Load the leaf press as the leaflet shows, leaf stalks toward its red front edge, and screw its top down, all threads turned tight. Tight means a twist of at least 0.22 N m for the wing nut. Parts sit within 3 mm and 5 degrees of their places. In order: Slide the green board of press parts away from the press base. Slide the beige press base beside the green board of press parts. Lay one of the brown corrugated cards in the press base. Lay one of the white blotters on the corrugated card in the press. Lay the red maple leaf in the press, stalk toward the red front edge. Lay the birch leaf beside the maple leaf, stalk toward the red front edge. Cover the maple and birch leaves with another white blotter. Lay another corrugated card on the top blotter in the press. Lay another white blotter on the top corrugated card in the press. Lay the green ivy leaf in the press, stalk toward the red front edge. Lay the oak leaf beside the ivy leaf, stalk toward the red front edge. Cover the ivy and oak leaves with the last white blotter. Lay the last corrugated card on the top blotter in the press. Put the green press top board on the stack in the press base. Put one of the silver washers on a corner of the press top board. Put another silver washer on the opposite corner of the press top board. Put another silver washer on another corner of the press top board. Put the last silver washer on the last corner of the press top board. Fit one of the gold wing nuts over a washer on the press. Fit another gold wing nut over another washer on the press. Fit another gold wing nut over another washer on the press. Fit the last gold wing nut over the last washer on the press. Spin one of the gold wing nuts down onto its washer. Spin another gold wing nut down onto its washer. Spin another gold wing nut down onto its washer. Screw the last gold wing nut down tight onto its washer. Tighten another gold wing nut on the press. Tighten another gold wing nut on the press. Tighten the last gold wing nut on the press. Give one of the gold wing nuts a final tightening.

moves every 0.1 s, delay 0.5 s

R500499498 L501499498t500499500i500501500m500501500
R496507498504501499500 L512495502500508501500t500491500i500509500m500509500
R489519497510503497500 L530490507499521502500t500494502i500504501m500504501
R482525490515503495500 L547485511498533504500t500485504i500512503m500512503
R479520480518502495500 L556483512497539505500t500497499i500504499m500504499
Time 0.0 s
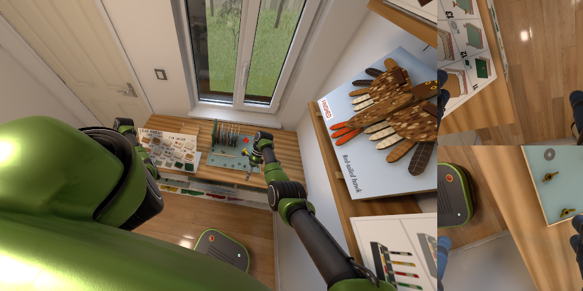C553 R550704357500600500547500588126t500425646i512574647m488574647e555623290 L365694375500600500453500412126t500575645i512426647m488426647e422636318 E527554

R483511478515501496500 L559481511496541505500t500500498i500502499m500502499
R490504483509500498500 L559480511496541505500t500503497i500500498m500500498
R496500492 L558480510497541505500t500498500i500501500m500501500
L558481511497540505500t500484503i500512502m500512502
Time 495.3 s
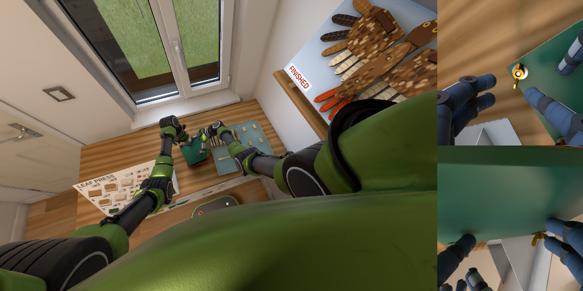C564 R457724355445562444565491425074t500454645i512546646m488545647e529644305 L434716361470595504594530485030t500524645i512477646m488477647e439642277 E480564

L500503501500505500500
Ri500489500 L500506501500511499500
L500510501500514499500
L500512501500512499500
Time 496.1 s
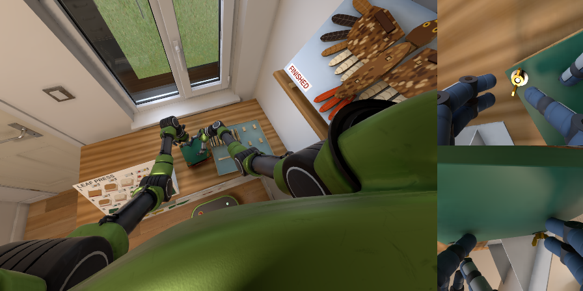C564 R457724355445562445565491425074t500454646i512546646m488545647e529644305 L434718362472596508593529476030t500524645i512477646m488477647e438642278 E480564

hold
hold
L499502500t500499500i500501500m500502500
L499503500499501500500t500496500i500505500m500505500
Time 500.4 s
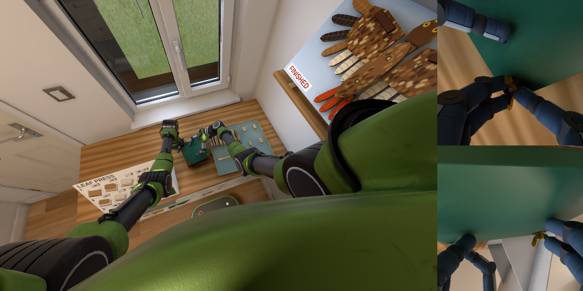C564 R458724355445562445565491425074t500454646i512545646m488545647e529644305 L433724362509596527471529409003t500513644i512491647m488495646e438640281 E480564

L500500503501525500500
L500500503501525500500
L500500503501525500500
L500500503501525500500
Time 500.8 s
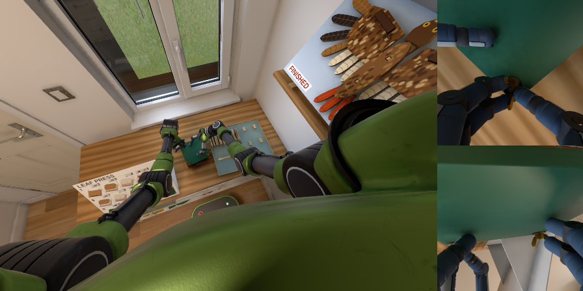C564 R458724355445563445565491425074t500454645i512545646m488545647e529644305 L433724362516596524449529419003t500513644i512491647m488495646e438640281 E480564

L500500503501526499500i500526485
L500500503501526499500
L500500503501525499500
L500500503501525500500
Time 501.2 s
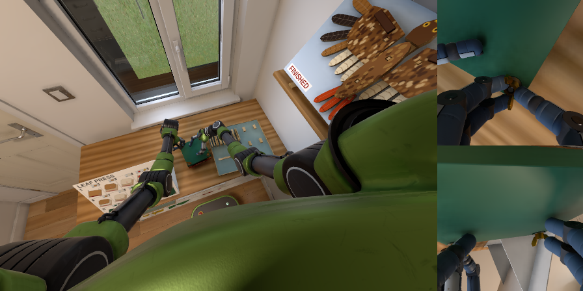C564 R458724355445563445565491425074t500454645i512545646m488545647e529644305 L433724362522596519428528437003t500513644i512491647m488495646e438639281 E480564

L501500502501525500500
L501500502501525500500
L501500503501525499500
L501500502500525499500
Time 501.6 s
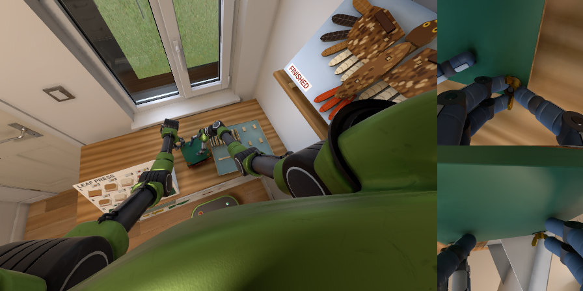C564 R458724355445563444565491425074t500454645i512545646m488545647e529644305 L433724363527596510411529464003t500513644i512491647m488495646e438639282 E480564

Ri500486500 L501500502500525499500
L501500502500525499500
L501500502501526499500
L501500502501526499500
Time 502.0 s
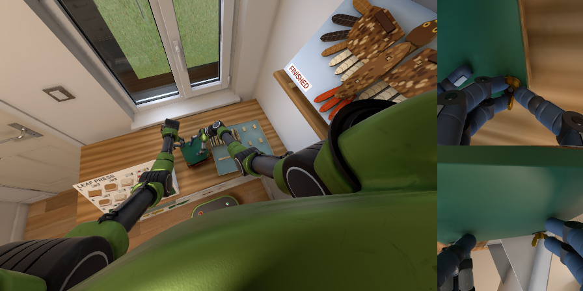C564 R458724355445563444565491425074t500454645i512545646m488545647e529644305 L433724363528596504405528488003t500513644i512491647m488495646e438640281 E480564

L501500502501526499500
L501501502500525499500t500476487i500527484
L501501501500525499500t500479490i500525485m500515492
L501500501500525500500t500477488i500527484m500518490
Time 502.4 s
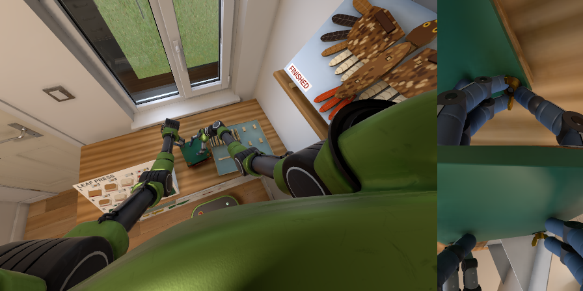C564 R458724355445562444565491425074t500454645i512545646m488545647e529644305 L434724363528596494406529519003t500513644i512491647m488495646e438639281 E480564

L501500501500525500500
L501500501500525500500
L501500501500525499500
L501500501500525499500
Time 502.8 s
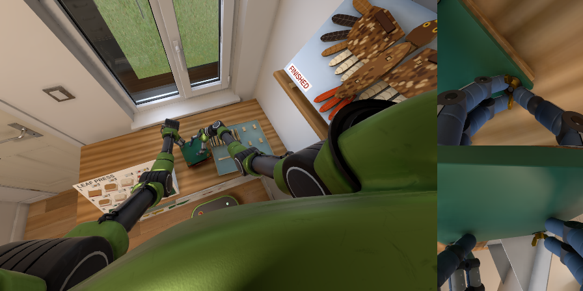C564 R458724355445563444565491425074t500454645i512545646m488545647e529644305 L434724363526596487414529543002t500512643i512491647m488495646e438639281 E480564

L501500501500525499500
L501500501500525500500
L501500501500525500500
L501500501500525500500i500528483
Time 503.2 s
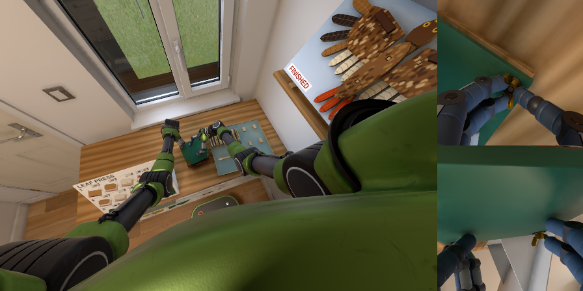C564 R457724355445562444565491425074t500454645i512545647m488545647e529644305 L434724363521596480430529565002t500512643i512491647m488495646e438640281 E480564

Ri500485500 L501500500500524499500
L501500500500518499500
hold
hold
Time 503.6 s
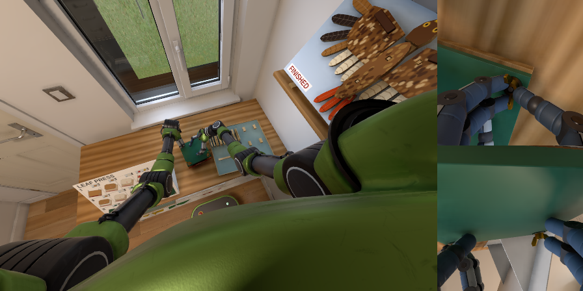C564 R457724355445562444565491425074t500454645i512545647m488545647e529644305 L434724363513596474455529584002t500512643i512490647m488495646e438640281 E480564

hold
hold
Lt500488496i500515493m500509496
Lt500499500i500501500m500501500
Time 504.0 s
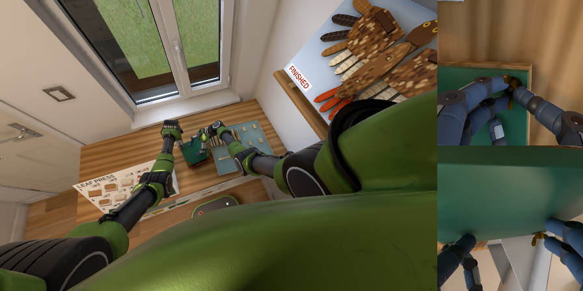C564 R458724355445562444565490425074t500454645i512545647m488545647e529644305 L435724363509596472472529591002t500512643i512491647m488495645e438640280 E480564

Lt500501500i500499500m500499500
L500501501t500502500i500497500m500497500
Lt500503499i500497499m500496499
Lt500509500i500489499m500487500
Lt500513501i500487499m500485500
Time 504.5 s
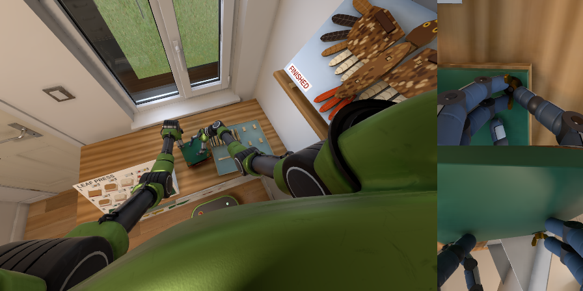C564 R458724355445562444565490425074t500454645i512545647m488545647e529644305 L435724363509596472472529591005t500514644i512489647m488494646e438640280 E480564

Lt500509502i500490500
Lt500504501i500496500
Lt500499501
hold
hold
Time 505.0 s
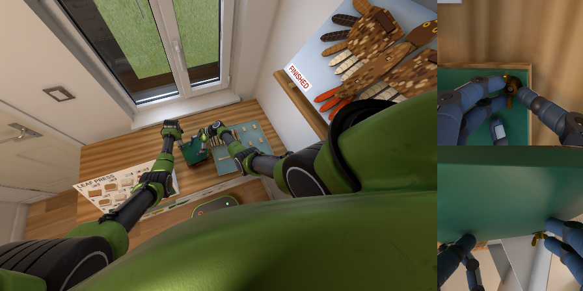C564 R457724355445562444566490425074t500454645i512545647m488545647e529644305 L435724363509596472472529591021t500521644i512481646m488484646e438640281 E480564

L499498500
L500495500m500500501
L500486500500499500500
L500475501500498500500
L499467502500490499500
